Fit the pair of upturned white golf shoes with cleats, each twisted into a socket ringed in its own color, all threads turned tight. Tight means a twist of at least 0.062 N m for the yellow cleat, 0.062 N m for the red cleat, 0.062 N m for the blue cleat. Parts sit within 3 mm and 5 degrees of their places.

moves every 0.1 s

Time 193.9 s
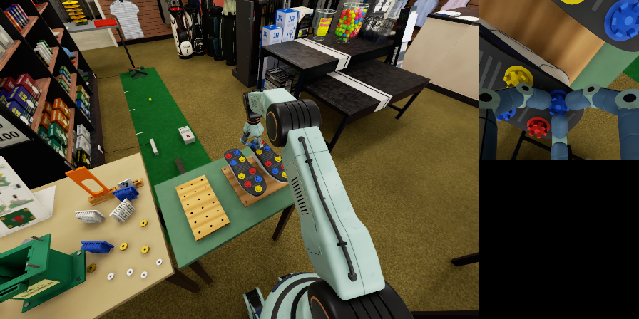C550 R518660409506600498447505585018t500482632i514508632m485509632e530566331

R498495500503555498500i488495491m513493490
R499495500504556498500
R498495500504555498500
R498495500504555499500
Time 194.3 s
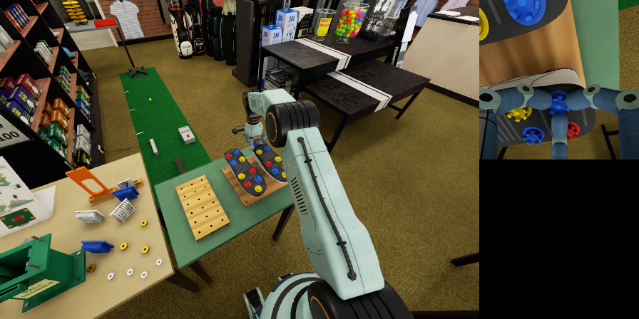C550 R518660409507600497537500593018t500483632i514509632m485509633e530567331

R499496501504555499500
R499496501504554498500
R498496501504556498500
R498496501505555498500
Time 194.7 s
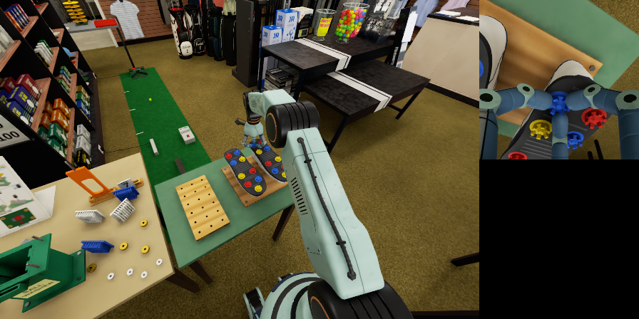C550 R518661409507600497593495536018t500483631i514509632m485510633e530568331

R499496500505555498500
R499496500504555498500
R499496501504556498500
R499496501504551499500i486495490m512490490
